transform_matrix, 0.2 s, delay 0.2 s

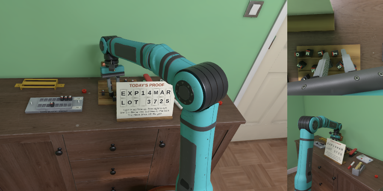R 567 343 83, -34 -10 -93, -32 95 1, 31. Camera -249 284 745, 76 -9 -64, -4 -99 9
matrix: -0.886 -0.315 -0.340 0.567 -0.299 0.949 -0.102 0.343 0.355 0.012 -0.935 0.083; gripper: 0.031

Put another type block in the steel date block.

matrix: -0.891 -0.298 -0.343 0.568 -0.278 0.954 -0.109 0.339 0.360 -0.002 -0.933 0.060
